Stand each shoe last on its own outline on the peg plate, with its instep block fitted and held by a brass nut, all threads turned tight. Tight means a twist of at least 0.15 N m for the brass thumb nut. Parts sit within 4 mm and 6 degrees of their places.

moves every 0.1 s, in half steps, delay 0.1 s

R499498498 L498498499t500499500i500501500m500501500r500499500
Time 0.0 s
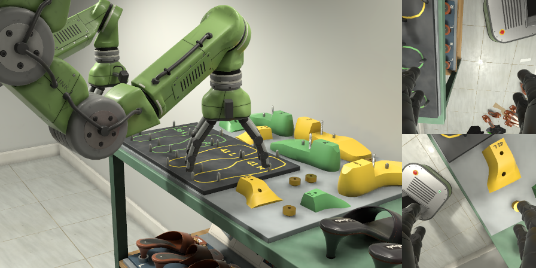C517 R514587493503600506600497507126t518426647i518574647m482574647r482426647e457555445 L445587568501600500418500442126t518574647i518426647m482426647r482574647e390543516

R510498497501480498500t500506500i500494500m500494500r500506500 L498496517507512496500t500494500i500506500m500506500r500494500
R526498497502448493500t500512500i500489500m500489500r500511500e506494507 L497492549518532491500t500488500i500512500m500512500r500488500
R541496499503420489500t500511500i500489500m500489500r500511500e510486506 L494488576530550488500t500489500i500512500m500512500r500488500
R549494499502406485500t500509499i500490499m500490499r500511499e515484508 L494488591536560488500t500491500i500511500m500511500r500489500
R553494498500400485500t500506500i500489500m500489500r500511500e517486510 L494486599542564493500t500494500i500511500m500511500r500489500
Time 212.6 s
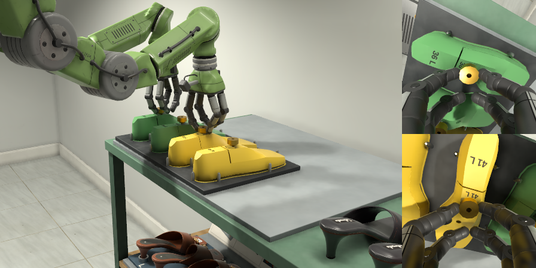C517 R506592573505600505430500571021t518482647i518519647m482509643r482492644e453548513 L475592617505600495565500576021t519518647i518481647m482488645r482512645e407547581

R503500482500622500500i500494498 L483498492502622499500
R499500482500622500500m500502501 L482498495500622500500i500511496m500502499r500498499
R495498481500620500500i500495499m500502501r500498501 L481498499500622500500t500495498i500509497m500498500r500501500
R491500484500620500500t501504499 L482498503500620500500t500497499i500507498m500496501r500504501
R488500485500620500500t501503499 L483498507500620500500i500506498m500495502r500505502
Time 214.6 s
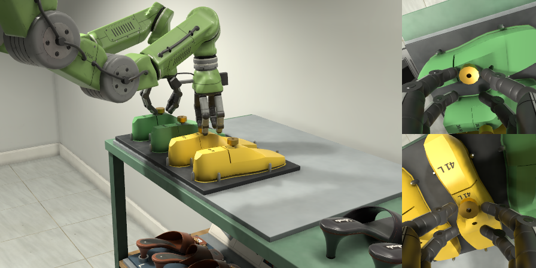C517 R507592571507600502469500595032t518476646i518524646m482523646r482477646e454549513 L473592616502600493592501538031t519524647i518476647m482477646r482522647e407545581

R486498508501380502500 L508498512499380498500
R485498506502380499500 L506498513500378500500
R482498503502380499500 L502498514500378500500
R481498499500378500500 L498498515502380499500
R482498497500378500500e500478500 L494498516502380499500
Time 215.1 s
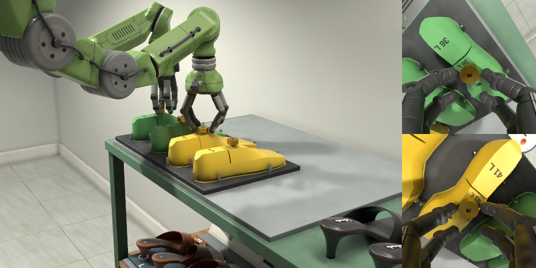C517 R503592574501600507401500514030t518477646i518523646m482523646r482477646e453547513 L476592619507600499505501600031t519524647i518476647m482477646r482523647e407550581

R481498493500380500500 L491498513500378500500
R484498488500380500500 L489498511500378500500
R486500485500378500500 L485500506500380500500
R491498484501378502500 L485496504500380500500
R493498481501380502500 L482496503500378500500
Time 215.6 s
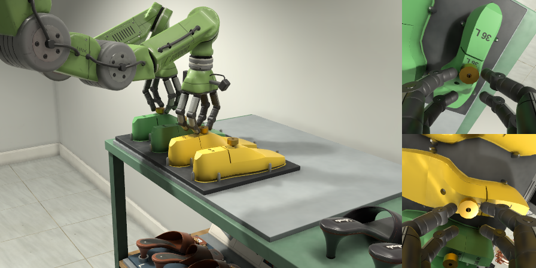C517 R499592572495600503444500417030t518477646i518523646m482523646r482477646e453542512 L474592623504600506413500549031t519524647i518476647m482477646r482523647e408552581

R497496480500380500500 L481498499500378500500
R501498481500378500500 L482498495500380500500
R505498482500378500500 L483498490500380500500
R508498483500390500500t500504500i500496500m500496500r500504500 L486498487500390500500t500494499i500506499m500505500r500495500
R507498488500406500500 L490498488500406500500
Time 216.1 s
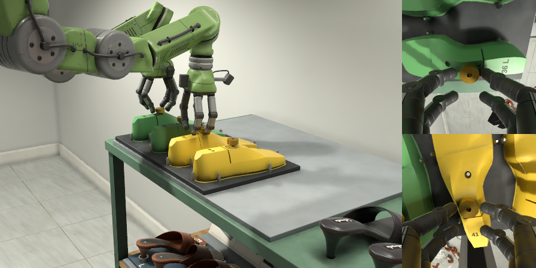C517 R499592567494600496551500414030t518477646i518523646m482523646r482477646e452537511 L469592623496600506418500442031t519524647i518476647m482477646r482523647e408553581

R506498492500432500500t500505500i500496500r500504500 L493498491500434500500t500494500i500506500m500505500r500495500
R503500495500462500500t500499500i500496500m500496500r500504500 L494498493500462500500t500494498i500509497m500508497r500492497
R501498498500484500500t500506498i500491497m500492498r500508498 L497498497500484500500t500481492i500527488m500526488r500474488
Rt500520491i500472487m500474488r500526488 Lt500471484i500540475m500538477r500462477
Rt500532483i500458474m500461475r500539475 L498498499500500500500t500475487i500536480m500526485r500474485
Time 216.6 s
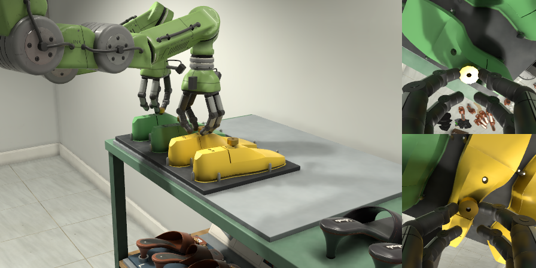C517 R501592566497600494588500452023t518480646i518519646m482517646r482483646e452534511 L468592621494600503460500409020t518518646i518482646m482490643r482510643e408553582

R498498499t500532482i500458472m500467477r500533477 Lt500476489i500532484m500518491r500482491
R498498499502500499500t500530485i500460476m500475484r500526484 Lt500480491i500528487m500514493r500486493
Rt500527487i500463479m500478488r500522487 Lt500481493i500526489m500512495r500488495
Rt501525488i500465481m500480489r500520489 Lt500483494i500524490m500510496r500490496
R496496499500518500500t501523489i500467483m500482490r500518490 L500496500500516500500t500486494i500520492m500506497r500493497
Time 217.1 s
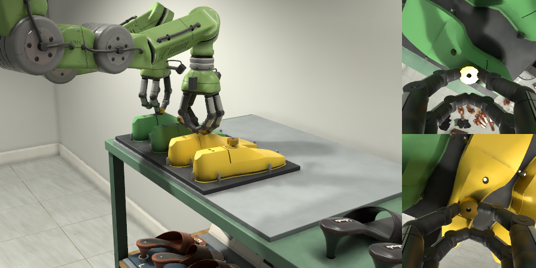C517 R501592566497600494588500452018t518483645i518517646m482505641r482495641e452534511 L468592621494600503460500409019t518517646i518482646m482495642r482506642e408553582

R492498502500548500500t500522490i500469484m500483491r500517491 L501498504500546500500t500488496i500517494m500503499r500496499
R491498505500578500500t500521491i500470485m500485492r500515492 L506498507500578500500t500491497i500513496m500499500r500500501
R490498509500602500500t500520492i500471487m500486493r500515493 L508498508500604500500t500493497i500510497m500497501r500503501
R491498513500616500500t500520492i500472487r500514493 L512498507500616500500t500494498i500507498m500496502r500505502
R494498514500620500500t500519492i500473488m500487494r500513494 L516498504500620500500t500495498i500506498m500495502r500506501
